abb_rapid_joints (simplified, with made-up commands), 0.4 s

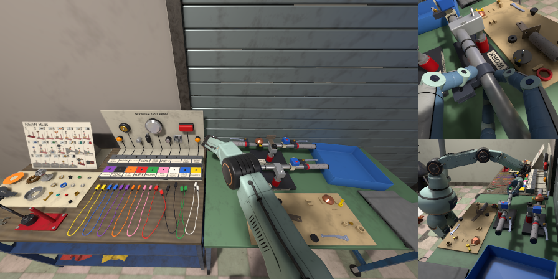R joints -16 69 45 -48 104 -91, 556 -21 116, -33 -83 -45, -57 56 -60, 25, tips 0 -26 145, 13 11 147, -15 9 147. Torso joints 279. Base. Camera 58 208 739, 77 -2 -64, -3 -100 0
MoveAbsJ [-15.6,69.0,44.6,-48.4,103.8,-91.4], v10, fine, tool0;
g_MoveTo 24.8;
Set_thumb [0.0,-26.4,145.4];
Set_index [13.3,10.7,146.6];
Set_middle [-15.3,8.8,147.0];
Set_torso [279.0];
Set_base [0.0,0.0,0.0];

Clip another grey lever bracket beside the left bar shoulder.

g_MoveTo 24.2;
Set_thumb [0.0,-27.4,145.6];
Set_index [14.4,10.7,146.9];
Set_middle [-16.5,8.8,147.4];
Set_base [0.0,0.2,0.0];
